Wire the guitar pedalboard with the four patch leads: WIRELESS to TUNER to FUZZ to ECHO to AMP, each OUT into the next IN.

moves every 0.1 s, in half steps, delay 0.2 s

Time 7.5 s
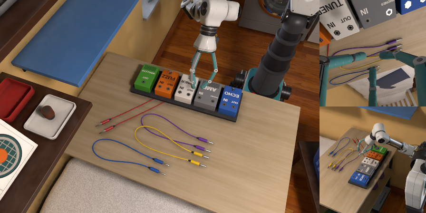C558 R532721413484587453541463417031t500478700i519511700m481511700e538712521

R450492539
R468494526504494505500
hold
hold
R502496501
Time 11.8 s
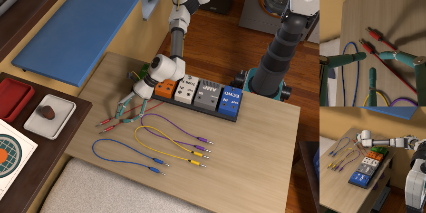C558 R454753394438570464560572535031t500478700i519511700m481511700e527695507

hold
hold
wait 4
R494500495
R483506489
R470514480
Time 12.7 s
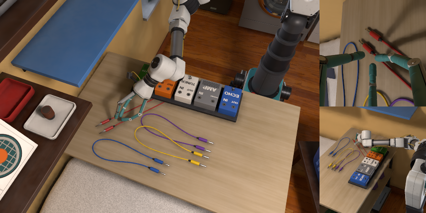C558 R454753394438570464560572535019t500475700i510506700m490506700e527695508

R462522473
R465526477499500502500
R474526482
R484522492
R491518495
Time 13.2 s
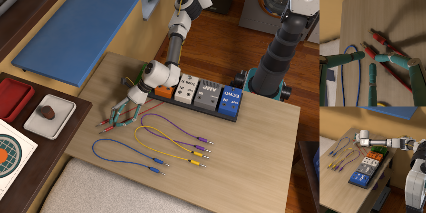C558 R447758390438570464560572535019t500475700i510506700m490506700e530696500

R495514497
R496510495
hold
hold
Ri499499500m501499500
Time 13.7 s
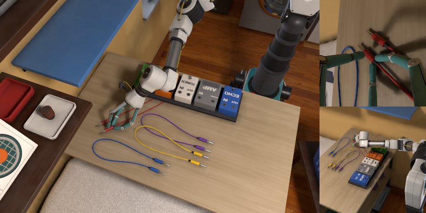C558 R444762388438569464560572535019t500475700i510506700m490506700e532697496

Ri498499499m502499499
Ri498498499m502498499
hold
Ri495497500m505497500
Ri496498501m504498501
hold
Ri494498500m506498500
R499498502i492497498m509497498
Ri490496497m510497497
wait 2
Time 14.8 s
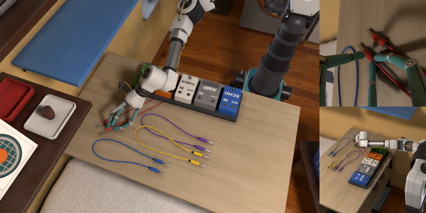C558 R445762388438569464560572535016t500475700i509504702m491504702e532697495

hold
hold
R498496499
R495494497499500502500
R491492495
R489492494
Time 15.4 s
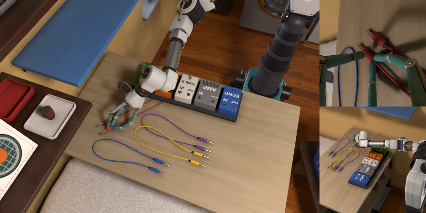C558 R444762388438569464560572535016t500475700i509504701m492504701e532697495

R489490494498500504500
R489490494
R490488493498500504500
R488486493498500504500i497499498m503499498
R488486493498500504500
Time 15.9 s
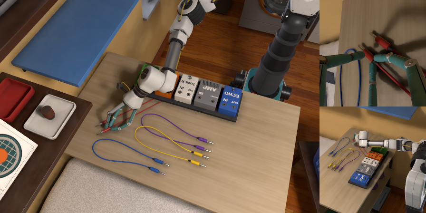C558 R442761387437568463559573534016t500475700i509504701m492505701e532697493

R488486493497500505500i496498498m504497498
R489486494m506494497
R489486494i496498498m508491496
R489486494496500503500m507490496
R489486494495500504500
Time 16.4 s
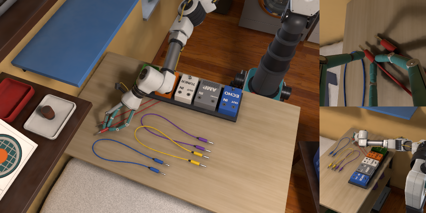C558 R440760386435566462557575534018t500475700i510507701m492506700e533697492

R489486494
R488486493497500505500
R488484493
R489484492498500504500
R490482493497500505500
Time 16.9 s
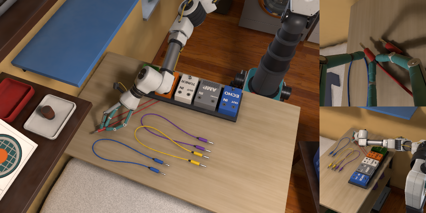C558 R438758385434564461556576532017t500475700i511507701m493503699e533696490

R490484493
R489484494497500505500
R489484494
R489484494497500505500
R489484494
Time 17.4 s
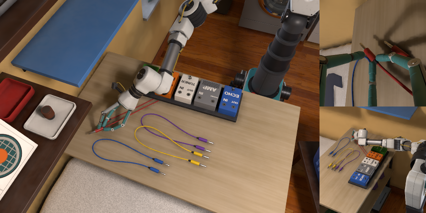C558 R436756383433562461554578532017t500475700i511507701m493503699e533696489

R489484494497500505500
R489482494
R489482494497500505500
R489482494
R489482494497500505500
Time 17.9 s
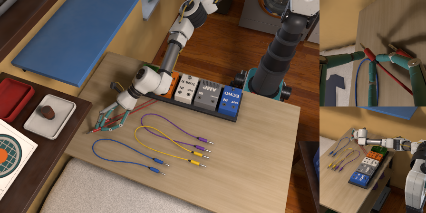C558 R434754382431561460552580531017t500475700i511508701m494503699e534695488

R489482494
R489482494495500504500
R492482494
R497484496498500504500m497506503
R496482498498500504500
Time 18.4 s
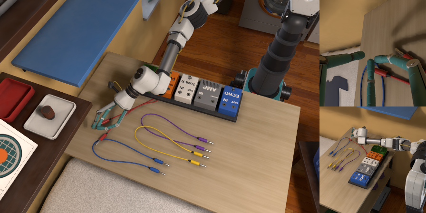C558 R431751381430558459550581529012t500475700i506505699m498497697e534694486

R498486499498500504500
hold
hold
hold
Ri503500501m496503500
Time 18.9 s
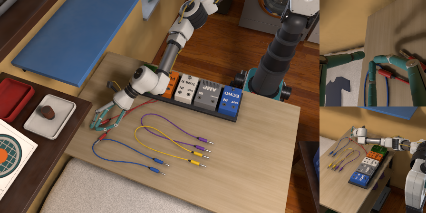C558 R430749380429556458549583528013t500475700i506505699m494502700e534694485

hold
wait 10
R505494503
hold
hold
hold
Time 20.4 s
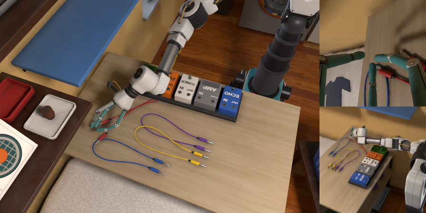C558 R430749380429556458549583528018t500475700i509505700m490505700e534694485

R515496515
R525496529501500498500
R540492548508496493500
R550488560514492487500
R560488567521488482500
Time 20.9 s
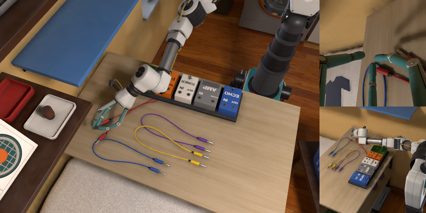C558 R432749383429557458549582528018t500475700i509505700m490505700e533695489

R564488572524486476500
R567488574525484475500
R567488574526484473500
R566490573525484475500
R561490568522484475500
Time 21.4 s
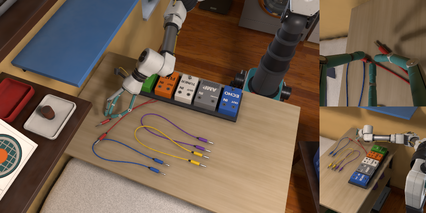C558 R446748398443573462557568546018t500475700i509505700m490505700e524687510

R553492559516488482500
R543492547
R529494531505498494500
hold
hold
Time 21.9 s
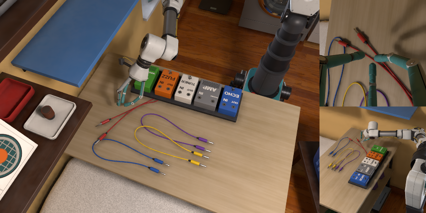C558 R457747409454582466560557556018t500475700i509505700m490505700e520681520

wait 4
R502498501
hold
hold
R494502495499502502500
R485508485495504504500
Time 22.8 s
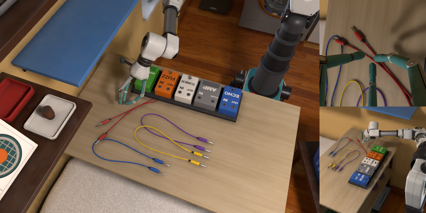C558 R458747411455583467561556557018t500475700i509505700m490505700e520680522

R472518476492508507500
R463526467490512511500
R454530462486516513500
R453534460483518516500
R452536461480520517500
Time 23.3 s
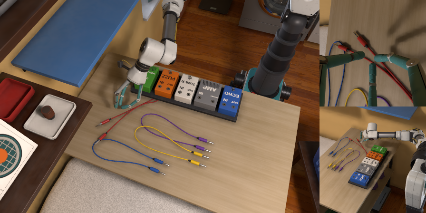C558 R452751406450580466561560551018t500475700i509505700m490505700e521684517

R459538467480520517500
R467534473
R478528482492508507500
R485522490
R491518495
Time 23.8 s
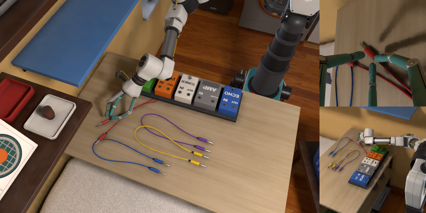C558 R442758399439571464561571536018t500475700i509505700m490505700e527693507

R493514496
R495508497
R496504498i501501499
hold
Rm501501499
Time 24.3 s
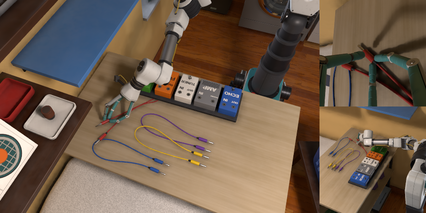C558 R439762397438570464560572535018t500475700i509505700m490505700e529695503

Ri501501500
hold
Ri499501501m501500501
Ri496499501m504497501
hold
Ri496498501m503497501
Ri495498501m505496500
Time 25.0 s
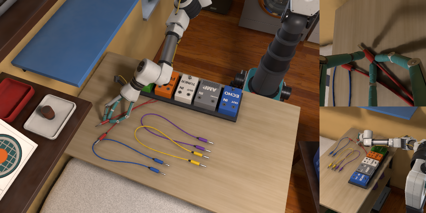C558 R439762397438570464560572535018t500475700i510506700m491505700e529695502

Ri494498500m506496499
Ri491497498m509495497
hold
hold
hold
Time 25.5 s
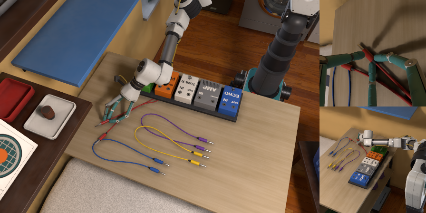C558 R439762397438570464560572535016t500475700i509504701m491504701e529695502

hold
R496498498
R493496496
R490494493
R487494491
R484496492m507496498
R482498491i492496498
R482498491m507494498
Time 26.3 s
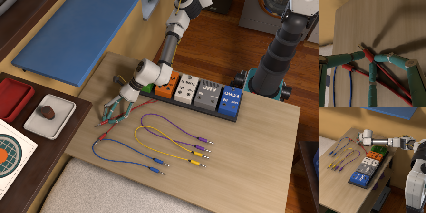C558 R438762396438570464560572535017t500475700i509506701m491505701e529695501

R481498490i493495498m508494497
R481498490
R481498490i496496499m505495498
R481498490
R482498491
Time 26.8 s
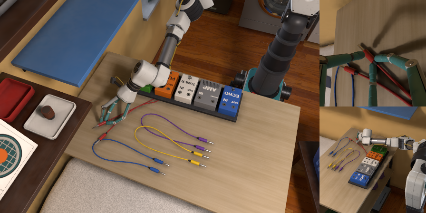C558 R436762395438570464561571535018t500475700i508506701m491506701e530695497

R482498491
R482498491
R481498490
R481498492
R481498492
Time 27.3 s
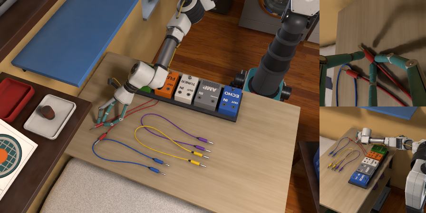C558 R433762393438570464561571535018t500475700i508506701m490506701e531694493

R482498491
R482498491
R482498491
R484498492
R486498493
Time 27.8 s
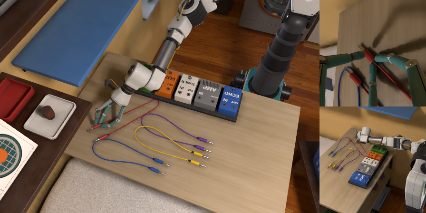C558 R430762392438570464561571535018t500475700i508506701m490506701e532693488

hold
Rm505498499
Ri496500499m504500499
hold
Ri496499499m504499499
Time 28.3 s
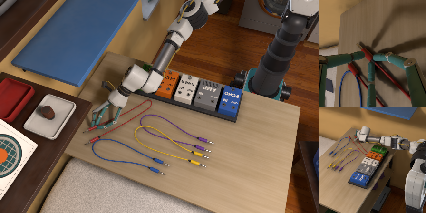C558 R427762390438570464560572535016t500475700i509503702m491502701e534692483

Rm504498499
hold
R506494505
R508492506
hold
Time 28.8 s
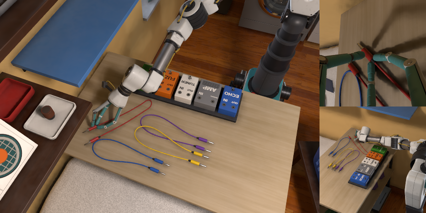C558 R427762390438570464560572535016t500475700i509503702m491501701e534692483

hold
hold
hold
Ri497501498m504503498
Ri497504498m505506498
Ri497505498m506506498
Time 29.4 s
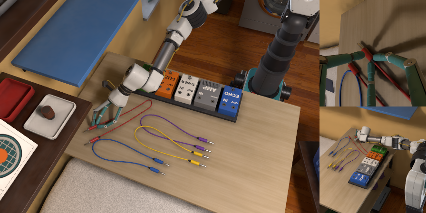C558 R428762391438570464560572535016t500475700i509503702m491501701e533692484

Ri494503498m508503498
Ri490498497m509498497
Ri490496497m509495497
hold
hold
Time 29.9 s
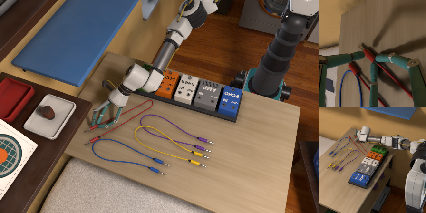C558 R428762391438570464560572535019t500475700i509507701m493507700e533692484

hold
R510476507
R517456511498502499500
R528434524488514493500
R541424537474526484500
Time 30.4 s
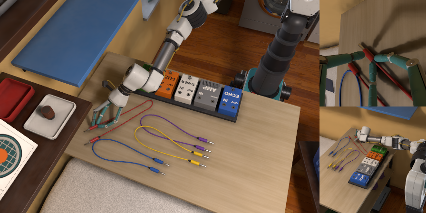C558 R428761391438570464560572535016t500475700i509505700m492505700e533692485

R553420546463540476500
R560422554456548472500
R565428557451552468500
R567436558451554468500
R563444556450554467500
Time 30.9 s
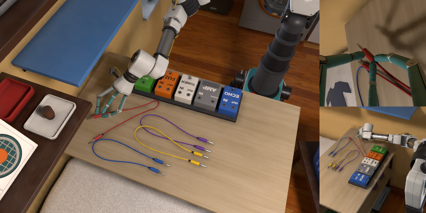C558 R436748397438570464572568509016t500475700i509505700m492504700e526691504

R561452552451554465500
R554458548451556465500
R550464547451556465500
R547468543451556465500
R546472542452556466500
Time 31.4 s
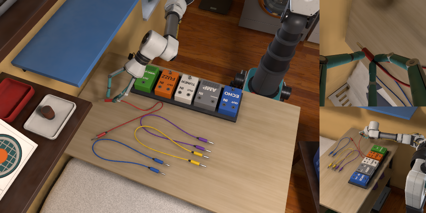C558 R448737409441571462579544458016t500475700i509505700m493504700e525692522

R542474540453556464500
R540476537453558464500e522534527
R538478536453558464500e527542521
R536480535453558464500
R536482535453558464500
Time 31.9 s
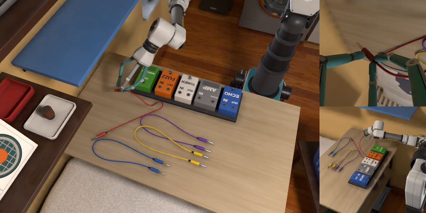C558 R457732417443572460560504420016t500475700i509505700m493504700e527695531

R536484535453558464500
R534484534454558462500
R532486533454558462500
R531486532456558463500
R531490532456558463500
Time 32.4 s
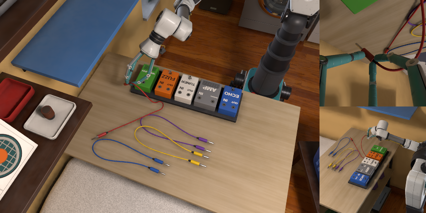C558 R465729424445573459519463409016t500475700i509505700m493504700e535706534

R531488532456558463500
R531492532456558463500
R533494536458558464500
R535496541463554467500
R537502546475540475500
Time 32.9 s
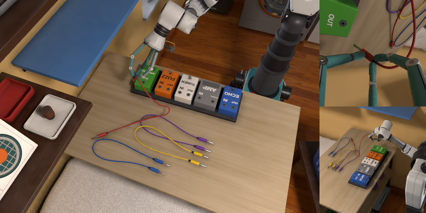C558 R471727430448574457470437428016t500475700i509504700m493504700e546719530

R532508546485524485500
R523508534
hold
hold
hold
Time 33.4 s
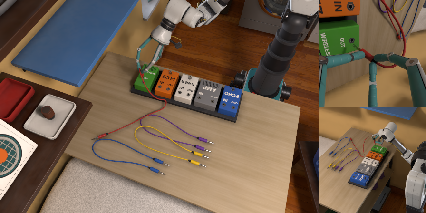C558 R477728438449574457443433452016t500475700i509504700m493504700e557728529

R504498500
hold
hold
hold
R501498498
